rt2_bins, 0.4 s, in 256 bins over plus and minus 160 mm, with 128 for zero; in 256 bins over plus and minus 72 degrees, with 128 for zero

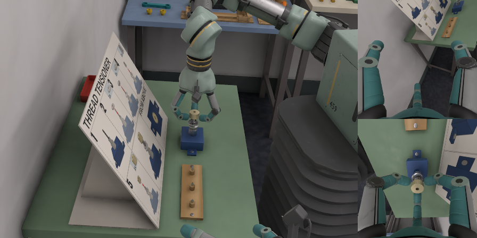R 438 -128 85, 0 0 -100, 73 -69 0, 31, tips 0 -24 132, 21 12 133, -20 12 133. L 514 415 207, 45 -77 -44, -85 -52 4, 142, tips 0 82 147, 71 -41 147, -71 -41 147. Base. Camera 679 816 742, -17 -81 -56, -98 17 5

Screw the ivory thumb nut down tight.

0 128 128 128 128 127 198 215 128 132 128 125 126 128 131 125 128 128 128 128 128 128 128 0 128 128 128 128 128 128 128 128 128 128 128 128
